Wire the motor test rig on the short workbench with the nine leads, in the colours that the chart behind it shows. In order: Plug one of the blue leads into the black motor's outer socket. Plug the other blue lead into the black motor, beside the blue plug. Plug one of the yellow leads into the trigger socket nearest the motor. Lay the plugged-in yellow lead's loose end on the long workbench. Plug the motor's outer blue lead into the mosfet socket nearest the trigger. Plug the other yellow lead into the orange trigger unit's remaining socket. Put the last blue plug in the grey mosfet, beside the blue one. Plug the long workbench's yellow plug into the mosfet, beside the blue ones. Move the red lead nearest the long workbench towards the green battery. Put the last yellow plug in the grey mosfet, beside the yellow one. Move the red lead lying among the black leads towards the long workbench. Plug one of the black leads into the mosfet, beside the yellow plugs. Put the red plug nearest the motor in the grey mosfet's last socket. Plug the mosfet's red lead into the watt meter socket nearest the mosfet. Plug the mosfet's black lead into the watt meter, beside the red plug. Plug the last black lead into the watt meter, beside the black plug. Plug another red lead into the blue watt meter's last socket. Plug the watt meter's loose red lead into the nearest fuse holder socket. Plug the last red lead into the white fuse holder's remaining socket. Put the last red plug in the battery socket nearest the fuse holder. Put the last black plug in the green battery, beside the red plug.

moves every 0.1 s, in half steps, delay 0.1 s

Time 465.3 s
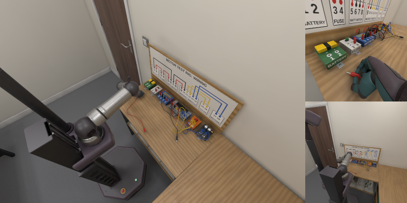C553 R453759476521587545590500457003t518533606i519558608m507543574r490540566l478539559e455664404

Rt501505497i501496497m500500497r500500497l501500497
R501496498t501505498
R501488498t500503499i500497499m500500497r500500497
R501476498t500502500m500500497r500500497l500500498
R499464498m500500497l500500498
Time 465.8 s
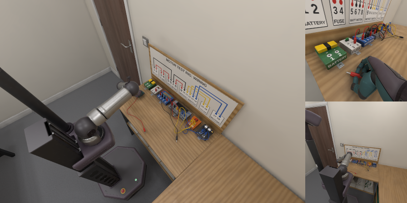C553 R453758476521587545590500457002t518534606i518558607m507544570r490540562l479539556e455663404

R499458498m500500497r500500497l500500498
R501466498m500500497r500501498l500501498
R501478498
hold
Rm500501499r499501499
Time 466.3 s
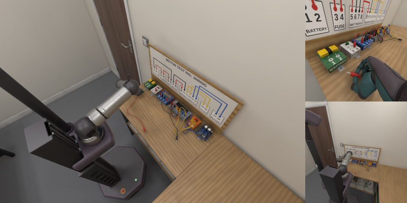C553 R453753476521587545590500457002t518534606i518558608m507544566r491541559l479540553e456659403

hold
hold
R500488494496494501500t501503498i501496498r500501499
R498474491489484503500t501504498i501495498m500500499l500501499
R499454487477468508500m500500498r500501498
R500438484466452511500t500505498i501494498r500501498l500501498
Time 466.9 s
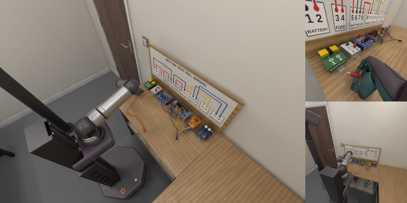C553 R453751476519589542592500461002t518534606i519558607m507545565r490542558l478541553e457655401

R505428483456442511500
R509426482450436509500e526430451
R516430486447434504500m500501499
R524438488446432500500
R529446491448430494500
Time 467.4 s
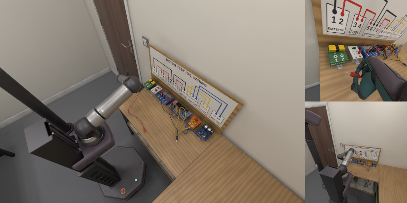C553 R454738472501599516600499500002t518534606i519557608m507545563r490543556l478542551e462642393

R536454495449430490500
R540462498448432486500
R546470500450432480500t501506498i501494497
R547478503453432475500t501507497i501493496
R550486506456430471500t501509496i502492495
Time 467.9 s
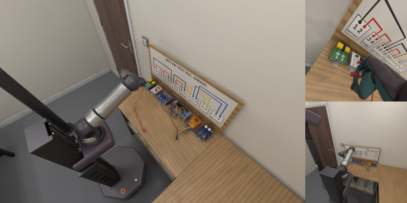C553 R462730470510598482589500546002t518534606i519557608m507545563r490543556l478542551e460635391

R554492507460432466500t501510495i502491495e492496508
R556500509463432463500t501511494i502490494e493500509
R557508511466432458500t501512494i501489493e493504509
R555514513470432457500
R552518514475434456500
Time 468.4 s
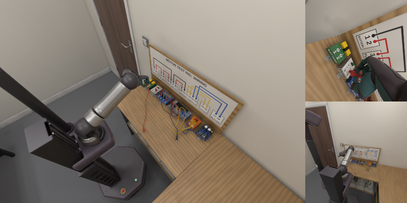C553 R474729472545584469557499582001t518535606i518557607m507545563r490543556l478542551e459635393

R550522514479438455500
R546526515485440456500
R542528514489444458500
R538528514494450463500e510526503
R532526513496456468500
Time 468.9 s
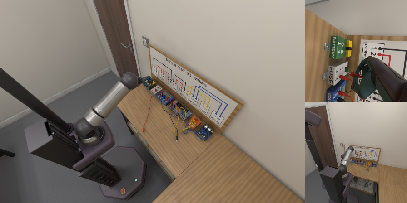C553 R486733476578562486518500598001t518535606i518557607m507545563r490543556l478542551e458637395

R523522508499468475500t501510495i502490495
R515514504498478483500t501511495i502489494
R508506500501486490500t501507497i501493496
R504502499t501505498i501495498
hold
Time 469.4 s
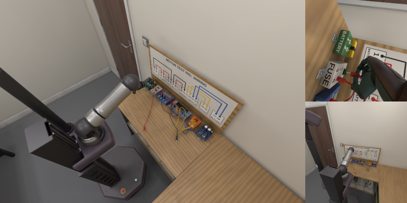C553 R490736479587549501499500600002t518535606i518557608m507545563r490543556l478542551e460640395

hold
hold
R498504499501500496500
R496512499502500494500
R494520500504500493500
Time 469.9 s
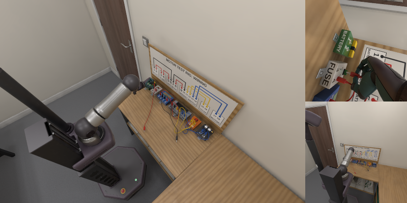C553 R490737479587548502498500600002t518534606i518557608m507545563r490543556l478542551e459641395

R494524498505500491500
R494524498
R497520497
R499518498
R501518496
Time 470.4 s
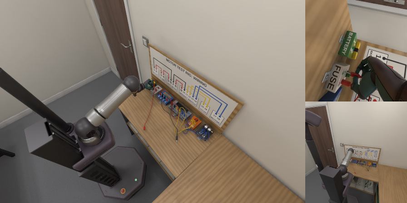C553 R489742479589545502498498600002t518534606i518557608m507545563r490543556l478542551e459646398

R501514496
R499516496t501506498i501493496
Rt501508497i501492495
Rt502509496i502491495
R501504496t502510495i502490494
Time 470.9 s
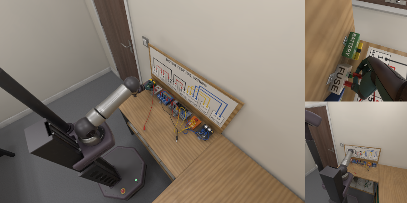C553 R489744479590544503498498600002t517535606i518557608m507545563r490543556l478542551e459648398

Rt502512494i503488494
hold
Ri501488493
Rt501512494i494488492
hold
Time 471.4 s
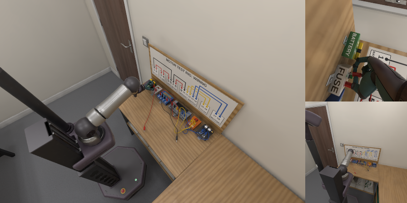C553 R489745480590545503498498600000t516536605i522557609m507545563r490543556l478542551e459648398

Rt502510496i499488493
Rt502511495
Ri497487492
R501496496t503510496i501488493
R503496497t502506498i502491496
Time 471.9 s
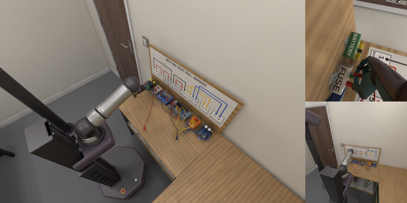C553 R489745479589545503498498600001t516536605i518558609m507545563r490543556l478542551e459648398

Rt502505498i501493496
R503498497t502505498
R503500497
R502502499
R502504499
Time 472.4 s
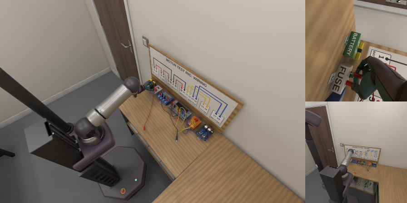C553 R490745479590544503498498600001t517535606i518557608m507545563r490543556l478542551e459648398

R503506497
hold
R500504494t501507497
Rt502508497i502491496
R499502496t502509496i502490495
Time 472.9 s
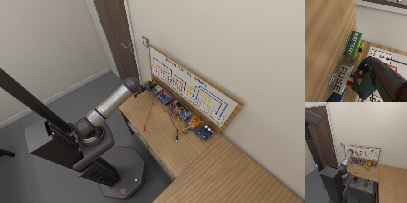C553 R490745479590544503498498600001t516535605i518557608m507545563r490543556l478542551e459649398

Rt502510496i502489494e505508497
Rt502511495i502488493
Rt502513494i503487492
hold
Rt502512494
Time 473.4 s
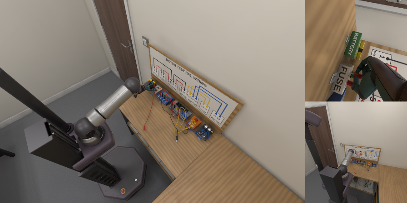C553 R490745479589545503498498600001t516536605i518557608m507545563r490543556l478542551e460649398

hold
Rt502515493i503484491
R497500497t503517491i504482489
Ri504482488
R495502496t503517490
